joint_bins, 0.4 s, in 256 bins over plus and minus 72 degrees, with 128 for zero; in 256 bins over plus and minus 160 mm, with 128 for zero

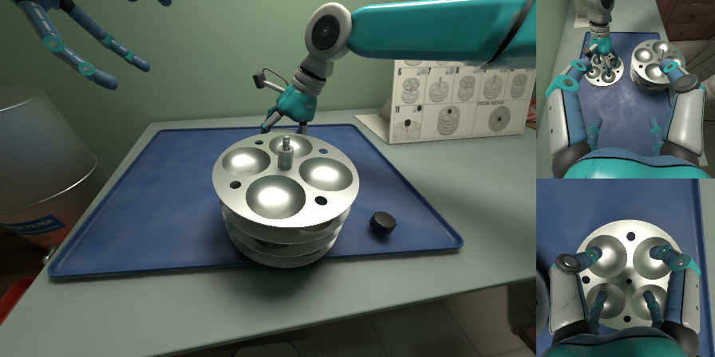R joints 61 29 -61 75 74 -68 112, 534 -74 35, 11 34 -93, 50 -83 -25, 85, tips 0 -49 123, 49 0 123, 0 49 123, -51 0 124. L joints 68 65 -63 106 -54 50 -95, 445 120 241, -2 -79 -62, -71 -42 56, 114, tips 0 64 123, 63 0 123, 0 -64 123, -64 0 123. Torso joints 487. Base. Head -6 42. Camera 159 -8 257, 74 -8 -67, -10 -99 0

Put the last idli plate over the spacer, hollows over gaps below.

127 135 133 134 135 126 121 171 128 128 128 128 128 128 128 128 128 130 128 127 131 107 119 110 122 122 125 231 128 128 128 128 128 128 128 128 128 128 128 128 127 128 128 128 128 128
